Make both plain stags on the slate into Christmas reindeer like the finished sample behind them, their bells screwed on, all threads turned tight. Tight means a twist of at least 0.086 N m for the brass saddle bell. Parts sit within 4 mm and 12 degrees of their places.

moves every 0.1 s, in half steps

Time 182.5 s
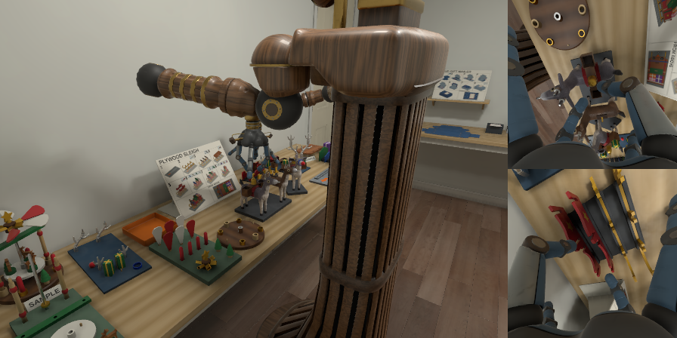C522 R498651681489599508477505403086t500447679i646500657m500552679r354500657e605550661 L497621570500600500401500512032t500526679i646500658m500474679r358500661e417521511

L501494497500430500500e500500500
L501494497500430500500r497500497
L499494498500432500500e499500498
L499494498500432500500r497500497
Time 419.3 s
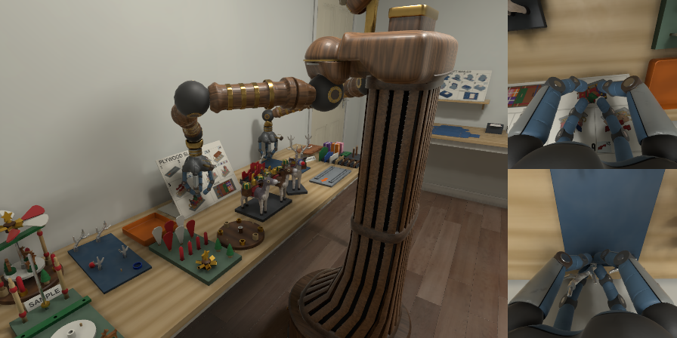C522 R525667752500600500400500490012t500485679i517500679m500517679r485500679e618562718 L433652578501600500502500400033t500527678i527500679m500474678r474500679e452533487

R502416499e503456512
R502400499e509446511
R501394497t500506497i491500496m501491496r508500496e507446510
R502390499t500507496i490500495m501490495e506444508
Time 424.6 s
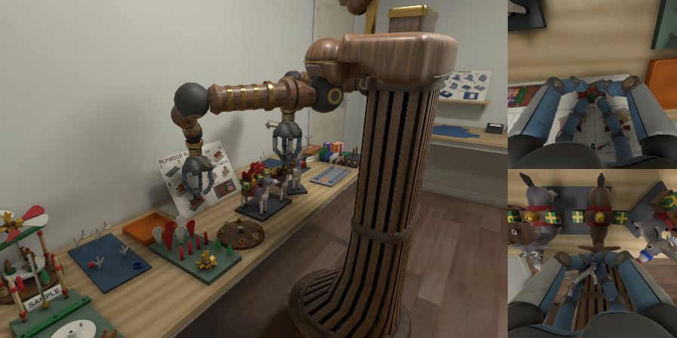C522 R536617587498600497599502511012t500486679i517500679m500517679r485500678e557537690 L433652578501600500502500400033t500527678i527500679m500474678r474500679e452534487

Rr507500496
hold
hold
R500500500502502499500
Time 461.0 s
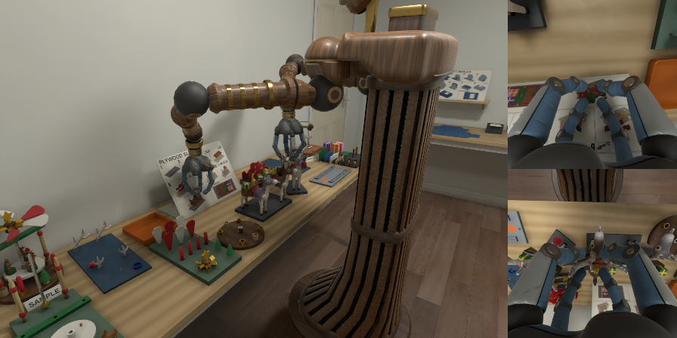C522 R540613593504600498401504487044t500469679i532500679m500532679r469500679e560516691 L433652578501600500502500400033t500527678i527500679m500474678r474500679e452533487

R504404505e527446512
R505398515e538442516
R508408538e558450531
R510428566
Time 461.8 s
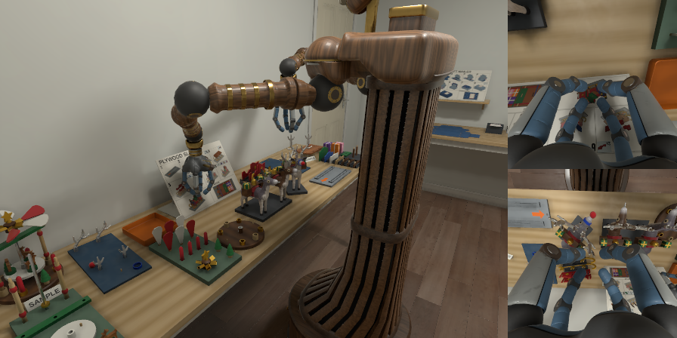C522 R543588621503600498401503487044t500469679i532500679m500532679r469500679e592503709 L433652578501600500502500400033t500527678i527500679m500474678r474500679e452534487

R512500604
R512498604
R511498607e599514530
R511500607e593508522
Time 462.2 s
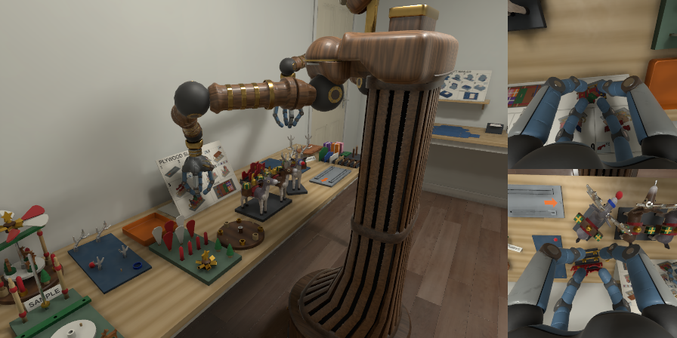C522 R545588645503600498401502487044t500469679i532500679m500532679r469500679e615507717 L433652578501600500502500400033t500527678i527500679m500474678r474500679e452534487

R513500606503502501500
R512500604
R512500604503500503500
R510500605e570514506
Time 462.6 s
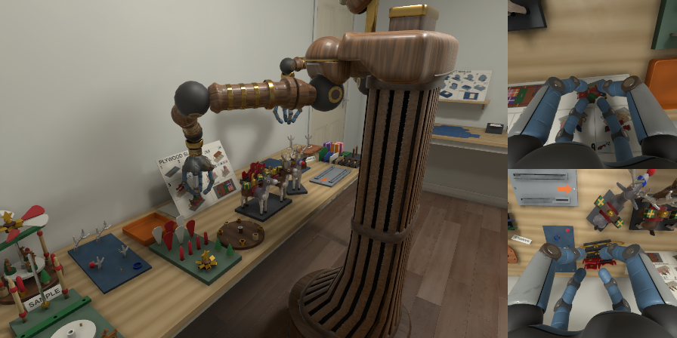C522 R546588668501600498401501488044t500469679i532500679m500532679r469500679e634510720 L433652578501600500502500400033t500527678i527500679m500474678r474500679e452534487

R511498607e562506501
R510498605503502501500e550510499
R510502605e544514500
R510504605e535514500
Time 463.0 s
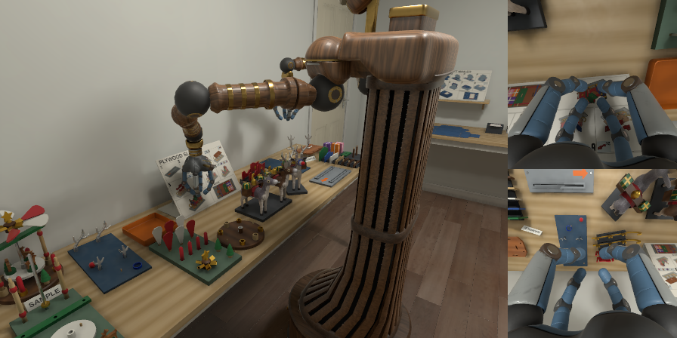C522 R548588692501600499401501488044t500469679i532500679m500532679r468500679e647513720 L433652578501600500502500400033t500527678i527500679m500474678r474500679e452534487

R511518598e531522501
R509542588e521532504
R506568567503502503500e509544505
R504590538e501554506
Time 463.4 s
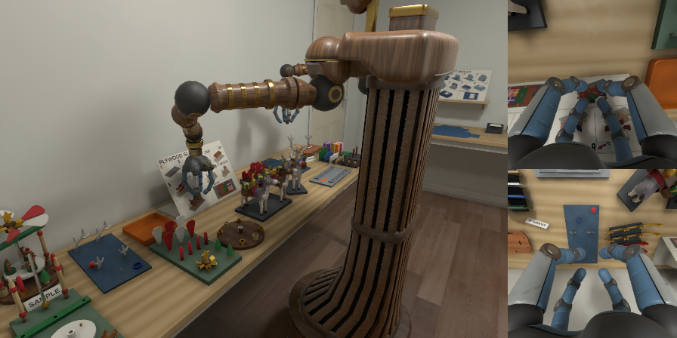C522 R550600710500600499401500489044t500469679i532500679m500532679r468500679e653520721 L433652578501600500502500400033t500527678i527500679m500474678r474500679e452533487

R502600514503500501500e490560507
R500604500e487558506
R500606496e485560505
R500606496
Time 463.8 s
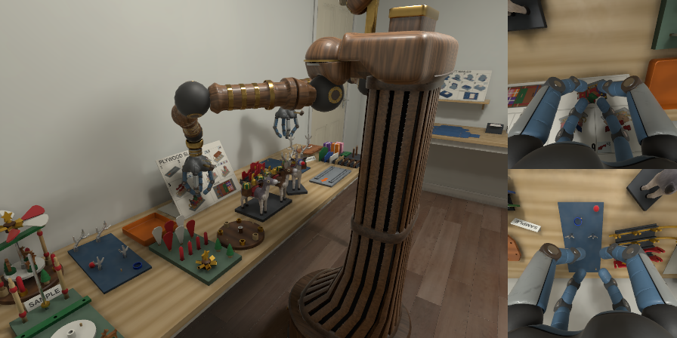C522 R550623711500600499401500489044t500469679i532500679m500532679r468500679e653533722 L433652578501600500502500400033t500527678i527500679m500474678r474500679e452534487

R500604496e483560501
R503606497e484562498
R502600499e488562497
R501596497e485556496
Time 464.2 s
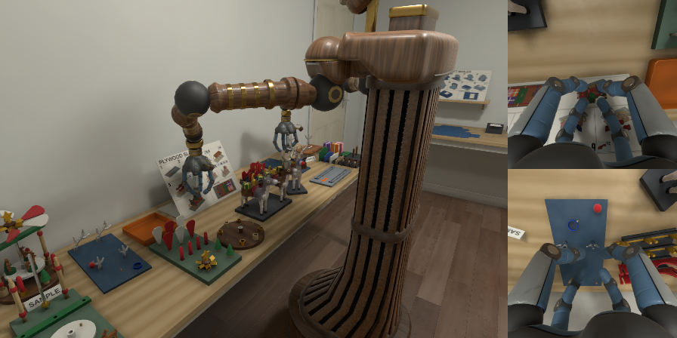C522 R550647711500600499401500489044t500469679i532500679m500532679r468500679e650546722 L433652578501600500502500400033t500527678i527500679m500474678r474500679e452533487

R501584497
R501562497
R501538497
R503516497
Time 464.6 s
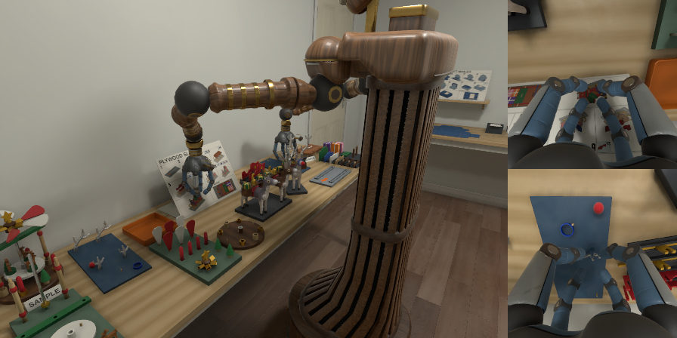C522 R550659711500600500401500489044t500469679i532500679m500532679r468500679e649555720 L433652578501600500502500400033t500527678i527500679m500474678r474500679e452534487

R502502499
hold
R502498499
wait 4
R501498497
hold
hold
hold
Rt500505500i495500500m500494500r505500500
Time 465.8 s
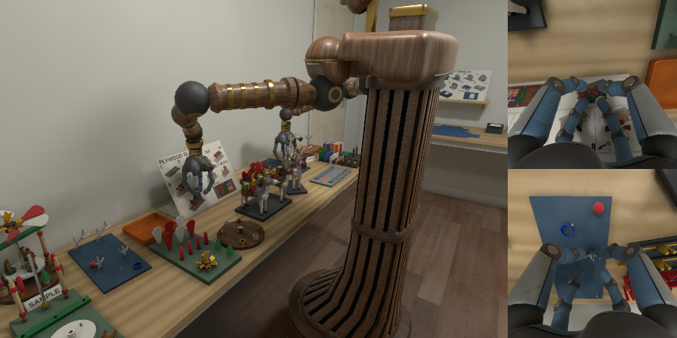C522 R550659710500600500401500489044t500469679i532500679m500532679r468500679e649555720 L433652578501600500502500400033t500527678i527500679m500474678r474500679e452534487

hold
Rt500505500i495500500m500494499r505500500
Rt500501499i498500499r502500499
Rt500504498i493500497m500493497r506500497
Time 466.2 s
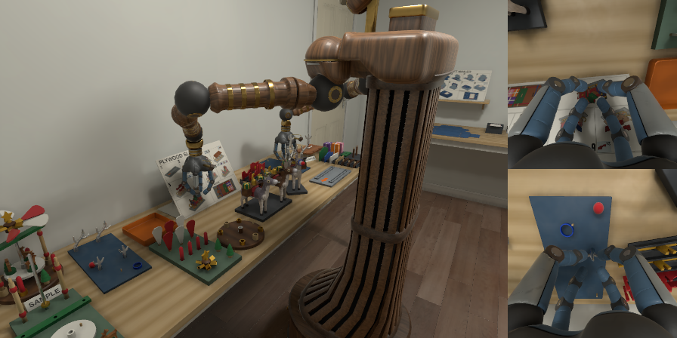C522 R550659710500600500401500489032t500474678i526500679m500526679r474500678e649555720 L433652578501600500502500400033t500527678i527500679m500474678r474500679e452534487

Rt500501500i498500500m500499500r501500500
Rt500503499i495500498m500495498r505500498
Rt500505498i493500497m500493497r507500497
Rt500507497i490500495m500490495r510500495
Rt500497502i503500502m500503502r497500502
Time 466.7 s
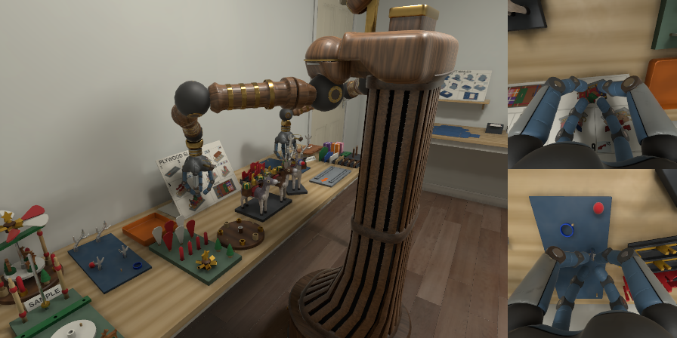C522 R550659710500600500401500489021t500479676i520500676m500519676r480500676e649555720 L433652578501600500502500400033t500527678i527500679m500474678r474500679e452534487

R500510500t500498501i501500501m500501501r498500501
R500528500500498500500t500495503i507500504m500508504r493500504
R501542497i504500502
R501548497e485526496
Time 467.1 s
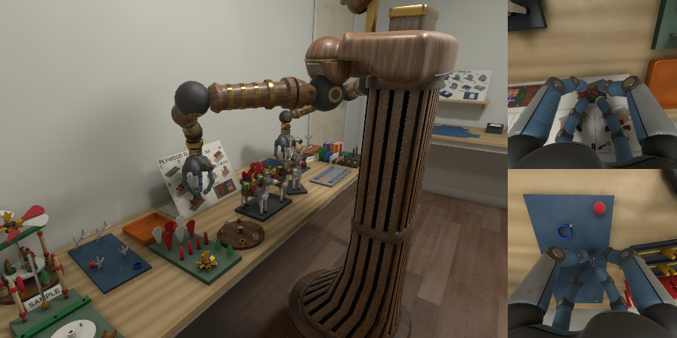C522 R550665710500600500401500488027t500476679i522500678m500522678r477500678e648559720 L433652578501600500502500400033t500527678i527500679m500474678r474500679e452534487

R502544499e485522496
R502532499
R502520499
R502508499
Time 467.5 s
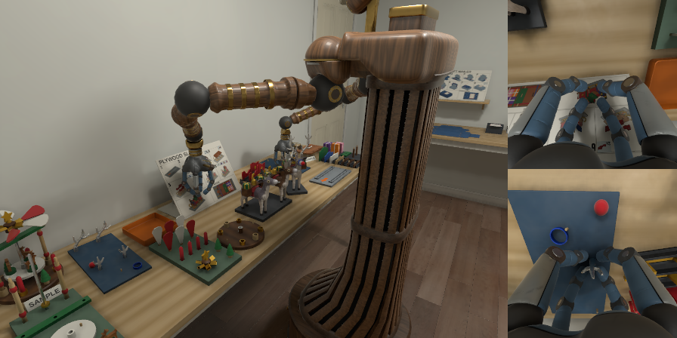C522 R550673711500600500401500488029t500475679i524500678m500524679r476500678e646563719 L433652578501600500502500400033t500527678i527500679m500474678r474500679e452533487

hold
hold
Rt500506499i496500500m500496500r504500500
Rt500506499
Rt500505500i495500500m500495500r504500500
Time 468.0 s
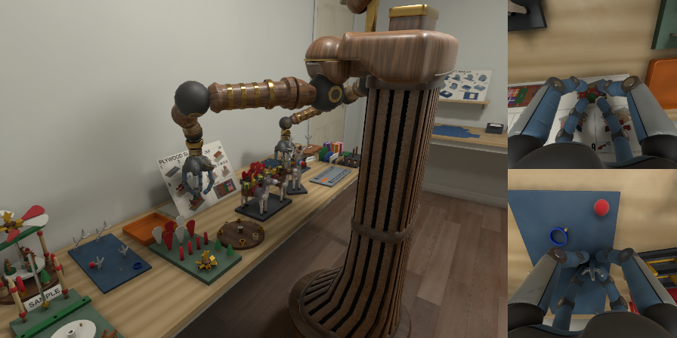C522 R550673711500600500401500488023t500480678i522500679m500522679r478500679e646563719 L433652578501600500502500400033t500527678i527500679m500474678r474500679e452533487

Rt500504500i495500500m500495500r504500500
Rt500504500i495500500m500495500r504500500
Rt500504500i495500500m500495500r505500500
Rt500504500i495500500m500495500r505500500
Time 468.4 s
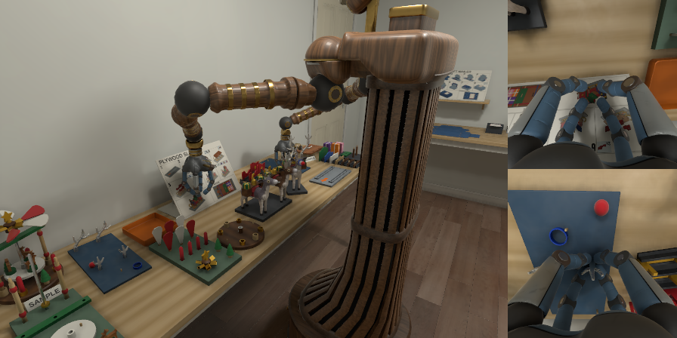C522 R550673711500600500401500488012t500484678i516500679m500516679r483500679e646563719 L433652578501600500502500400033t500527678i527500679m500474678r474500679e452533487

Rt500504500i495500500m500495500r505500500
Rt500499500i494500500m501499500r505500500
Rt500502499i496500498m501496498r503500498
Rt500505497i492500495m500491495r507500495
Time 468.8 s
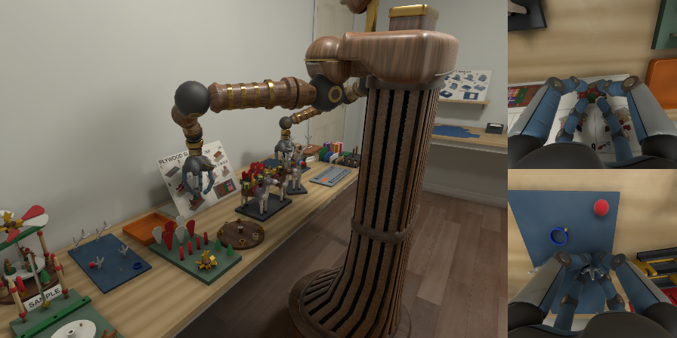C522 R550672710500600500401500488010t500485679i514500680m500515680r485499680e646563719 L433652578501600500502500400033t500527678i527500679m500474678r474500679e452533487

R502502499t500506497m500491495
R502490499i493500495
R502472499
R502448499
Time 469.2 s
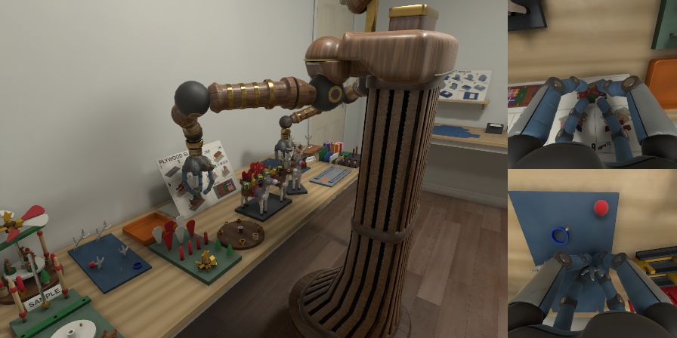C522 R550670711500600500401500488008t500486678i513500679m500514679r486499678e647561719 L433652578501600500502500400033t500527678i527500679m500474678r474500679e452533487

R502426499m500493496e502458510
R502408499e505446511
R499396498e502440510
R502390499e503442507
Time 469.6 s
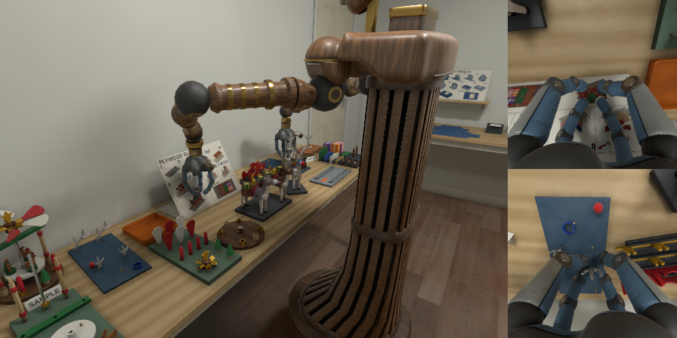C522 R550651710500600500401500488008t500486678i513500678m500514679r486499678e649550721 L433652578501600500502500400033t500527678i527500679m500474678r474500679e452534487

R502390499e507442506
R502390499e504438505
R502390499e499440503
R502390499e500440500 Le496502506
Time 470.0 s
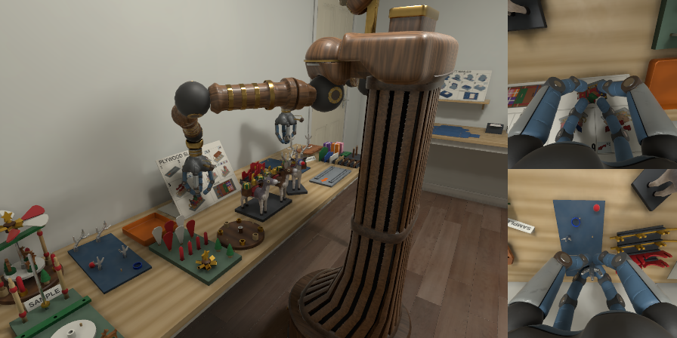C522 R550630711500600500401500488008t500486678i513500678m500514679r486499678e652536722 L433652578501600500502500400033t500527678i527500679m500474678r474500679e452534487

R502388499e502442499
R500390496e497442497 Le499510503
R499390487e494440496
R495404465e483450497
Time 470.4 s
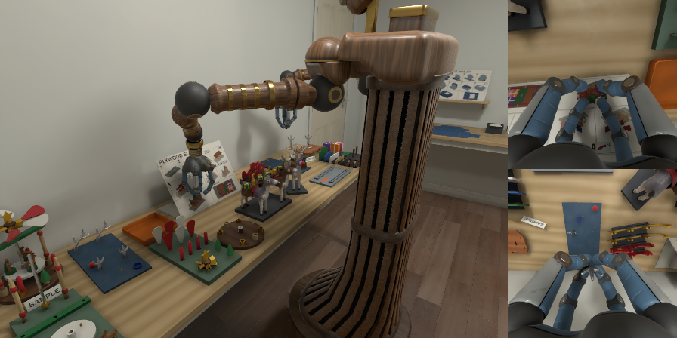C522 R550603709500600500401500488008t500486678i513500678m500514679r486499678e653522721 L433652578501600500502500400033t500527678i527500679m500474678r474500679e453534487

R491420436499502498500e475452498
R488448411e458466499
R487474398499502498500e452478502
R485492393500504500500e442486502
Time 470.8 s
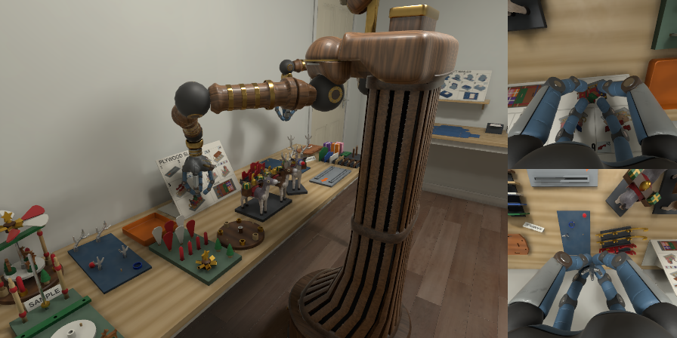C522 R547590692500600501401500490008t500486678i513500678m500514679r486499678e647513721 L433652578501600500502500400033t500527678i527500679m500474678r474500679e452534487

R484498391500504500500e433490502
R486500390499504498500e423490499
R486500390499504498500
R486500390500504500500
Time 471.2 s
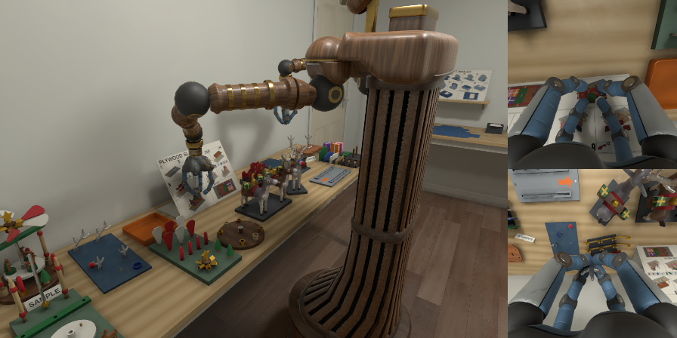C522 R543590668501600502400502493008t500486678i513500678m500514679r486499678e631510720 L433652578501600500502500400033t500527678i527500679m500474678r474500679e452534487

R486498390e409490488
R486498390500502500500e402486482
R486498390499504498500e395490477
R486500390499504498500e396490472
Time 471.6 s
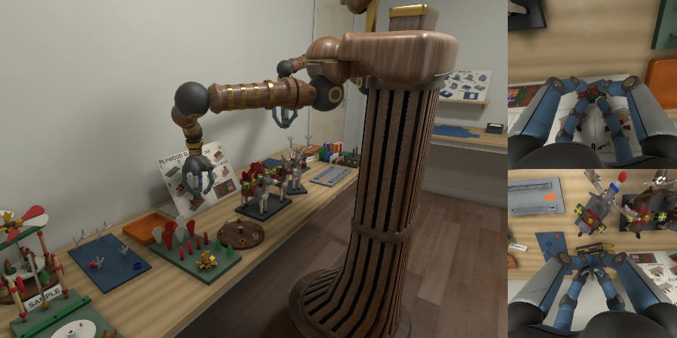C522 R540590647502600503400502495008t500486678i513500678m500514679r486499678e609506716 L433652578501600500502500400033t500527678i527500679m500474678r474500679e452534487

R485500393
R487498392500502500500
R487498392500504500500
R487500392498504501500e399490440
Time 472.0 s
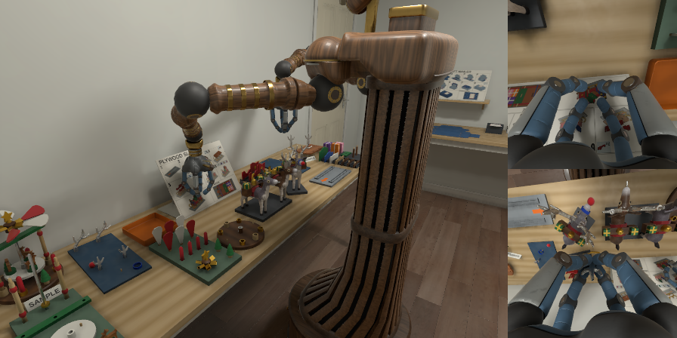C522 R536590619503600504400503498008t500486678i513500678m500514679r486499678e585504706 L433652578501600500502500400033t500527678i527500679m500474678r474500679e452534487

R487500392498504501500
R488498391500504500500
R487498392
R487506398500502500500e415506424
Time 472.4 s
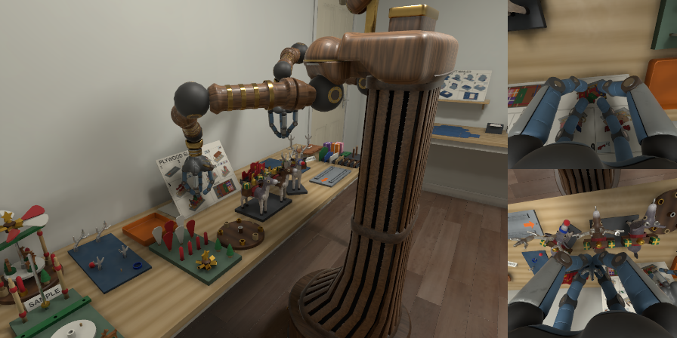C522 R532590595503600505400503501008t500486678i513500678m500514679r486499678e562502689 L433652578501600500502500400033t500527678i527500679m500474678r474500679e452534487

R490524410e427514430
R495538434498502501500e446524448
R499546468e471526474
R503538492e489524494
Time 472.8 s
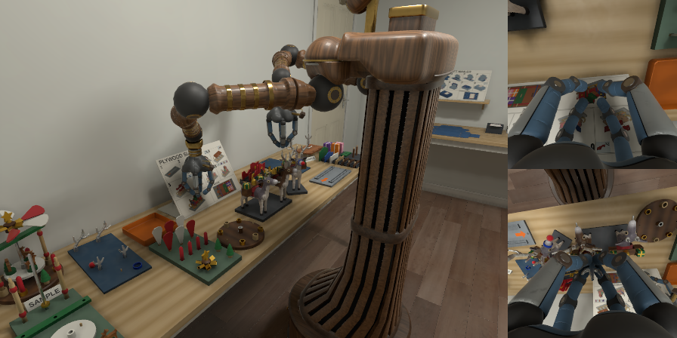C522 R530597580504600505400504503008t500486678i513500678m500514679r486499678e550505676 L433652578501600500502500400033t500527678i527500679m500474678r474500679e452534487

R503518501498500501500
hold
hold
hold
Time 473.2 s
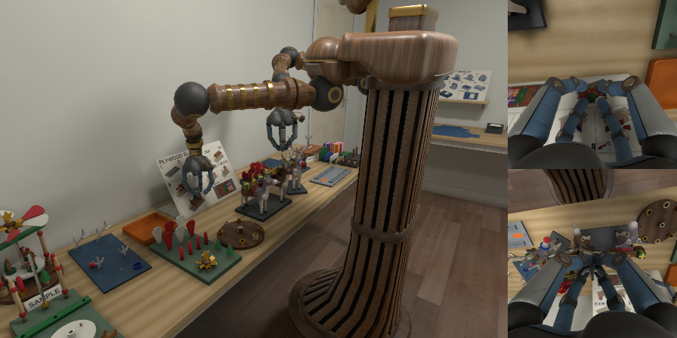C522 R530600580504600505400504503008t500486678i513500678m500514679r486499678e549507676 L433652578501600500502500400033t500527678i527500679m500474678r474500679e452534487

R504494498500490500500
R504492500498480501500
R503498501497480499500t500505497i494499497m499493496
R503504501499486498500
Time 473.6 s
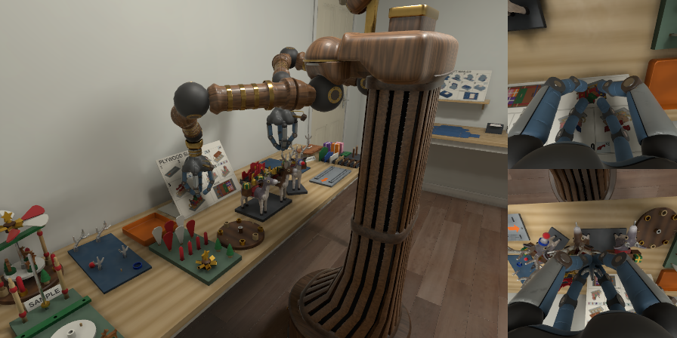C522 R530600580504600504400504492008t500486678i513500678m499514679r486499678e549508676 L433652578501600500502500400033t500527678i527500679m500474678r474500679e452534487

R502504499500492500500
hold
R504500500500498500500
hold
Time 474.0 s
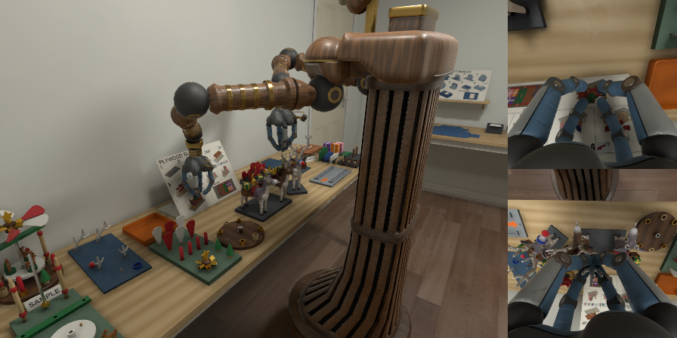C522 R530601580504600504401504488008t500486678i513500679m499514679r486499678e549509676 L433652578501600500502500400033t500527678i527500679m500474678r474500679e452534487

hold
hold
hold
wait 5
R503500501500498500500
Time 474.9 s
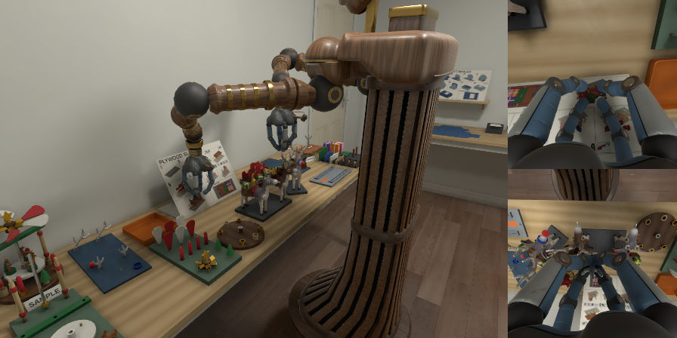C522 R530601580504600504401505487008t500486678i513500679m499514679r486499678e549509676 L433652578501600500502500400033t500527678i527500679m500474678r474500679e452534487

R503504501500496500500
hold
R504506500
R504508500
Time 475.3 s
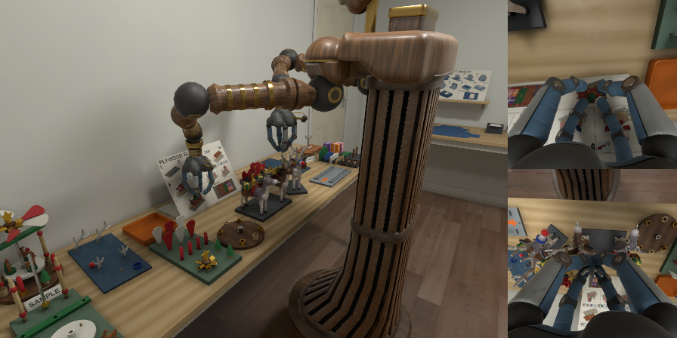C522 R530602580504600504401505486008t500486678i513500679m499514679r486499678e549510676 L433652578501600500502500400033t500527678i527500679m500474678r474500679e452534487

R504508500
R503508501
R503508501
R504508500i494501497m501493497
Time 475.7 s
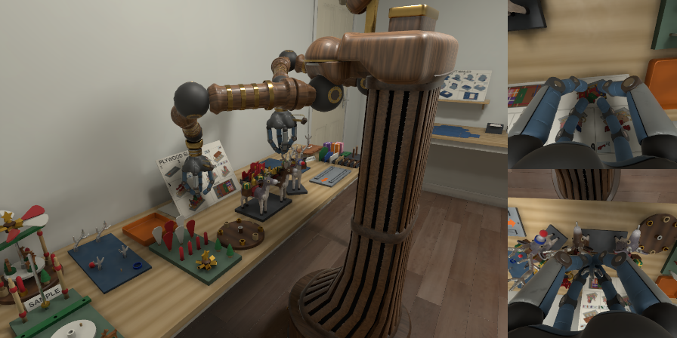C522 R530604580504600504401505486008t500486678i513500679m499514679r486499678e548511676 L433652578501600500502500400033t500527678i527500679m500474678r474500679e452534487

R504508500
R505504502
hold
hold
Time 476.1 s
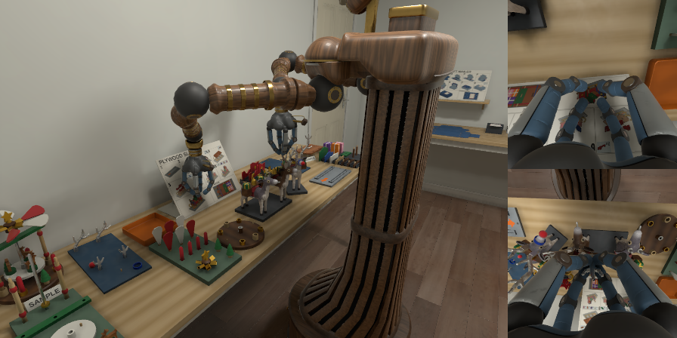C522 R531605580504600504401505486008t500487678i514500679m500514679r486500678e548512677 L433652578501600500502500400033t500527678i527500679m500474678r474500679e452534487

hold
Rt500502499i497500498m500496498r503500498
Rt500499500i499500500m500499500r501500500
Ri501500500m500501500r499500500
Rt500499500i502500500m500502500r498500500
Rt500498500i502500500m500503500r498500500
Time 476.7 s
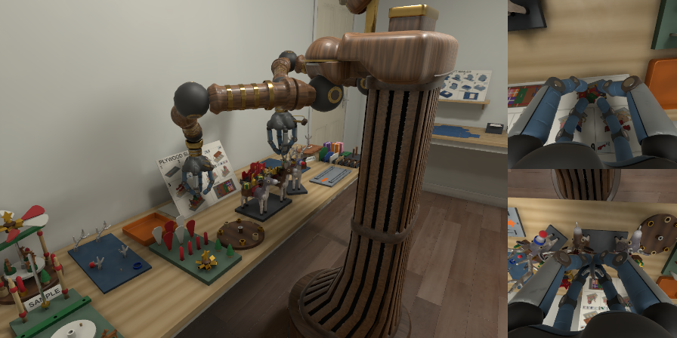C522 R531605580504600504401505486011t500485678i515500679m500516680r484500679e548512677 L433652578501600500502500400033t500527678i527500679m500474678r474500679e452534487

Rt500497500i503500500m500503500r497500500
Rt500492500i509500500m500509500r492500500
Rm500508499
Rt500494500
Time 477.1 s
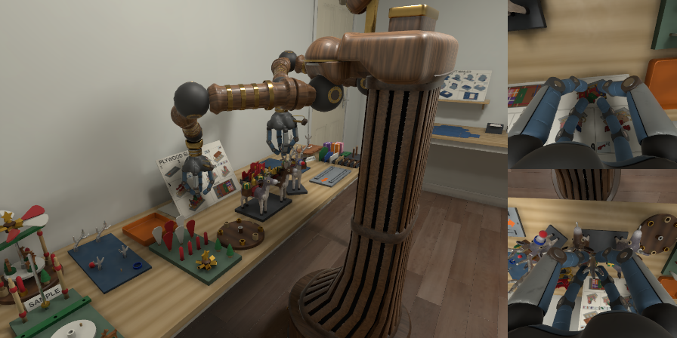C522 R531605580504600504401505486026t500477678i523500679m500523679r477500678e548512677 L433652578501600500502500400033t500527678i527500679m500474678r474500679e452534487

hold
Rm500501500
hold
R503486501e503490503
R502462499e507474501
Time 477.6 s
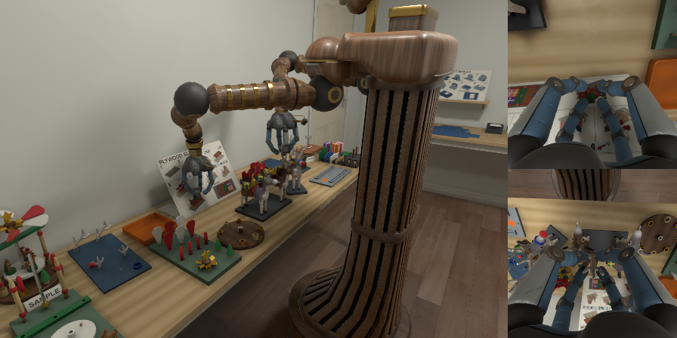C522 R531604581504600504401505486030t500476678i524500679m500525679r476500679e549511677 L433652578501600500502500400033t500527678i527500679m500474678r474500679e452534487

R503436503e516464506
R506416513e527458516
R512414536500502500500e544458535
R519428566500504500500e564470559
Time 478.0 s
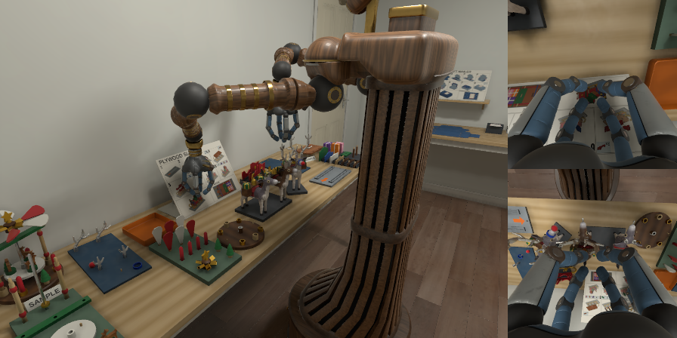C522 R531590582504600504401504486030t500476678i525500679m500525679r476500679e555501681 L433652578501600500502500400033t500527678i527500679m500474678r474500679e452534487

R523454590500504500500e580484576
R526480602500504500500e589498581
R528494606500506500500e595508580
R528498606500506500500e600516576
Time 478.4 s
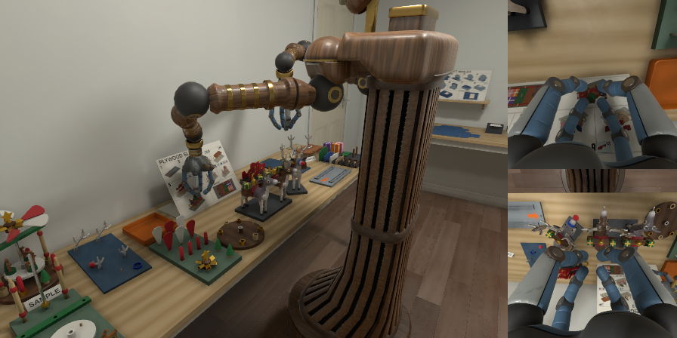C522 R536581605503600503401503490030t500476678i525500679m500525679r476500679e575499698 L433652578501600500502500400033t500527678i527500679m500474678r474500679e452534487

R528500606500504500500e605516567
R528500606501504502500e608516559
R527500604501506502500e609518552
R527500604500506500500e607520544
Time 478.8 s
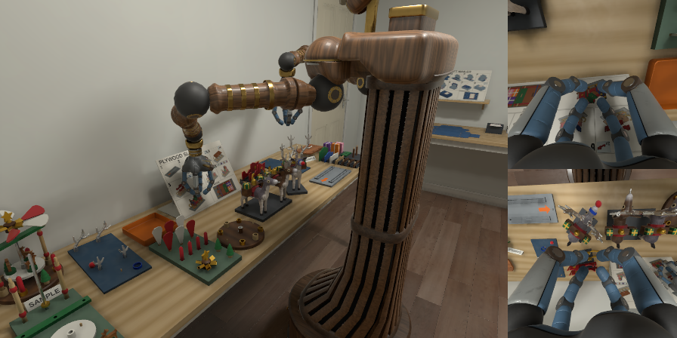C522 R541581629502600502400502494030t500476678i525500679m500525679r476500679e600503712 L433652578501600500502500400033t500527678i527500679m500474678r474500679e452534487

R528500606502506499500e609518539
R528498606e605518529
R528500606501504502500e603520520
R526500607501506502500e601520516
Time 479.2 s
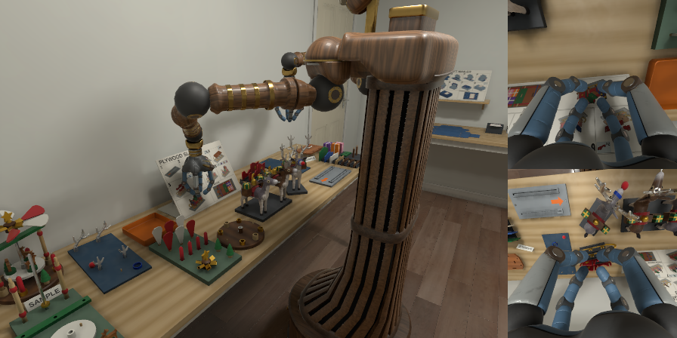C522 R547582652502600501400502497030t500476678i525500679m500525679r476500679e625507719 L433652578501600500502500400033t500527678i527500679m500474678r474500679e453534487

R528500606500506500500e592520509
R527500604500506500500e585520504
R527500604e576516499
R527498604503504501500
